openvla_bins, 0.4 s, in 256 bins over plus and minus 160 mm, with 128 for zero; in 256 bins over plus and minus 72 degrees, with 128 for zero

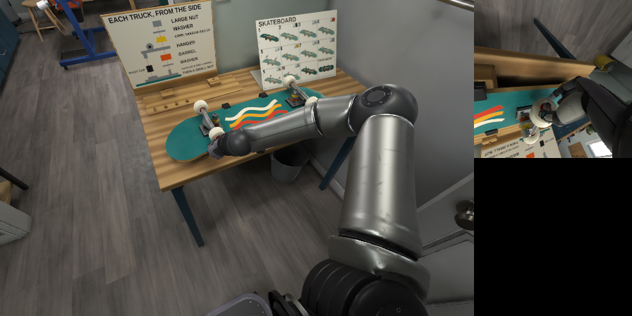R -58 -57 722, -9 -52 85, -62 70 36, 14, tips 13 20 104, 13 58 105, 6 37 62, -8 34 55. Base. Head -25 52. Camera 637, 0 -62 -79

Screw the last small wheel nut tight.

129 128 130 165 184 84 45 128 128 128 128 128 128 128 128 128 128 128 129 128 128 128 128 128
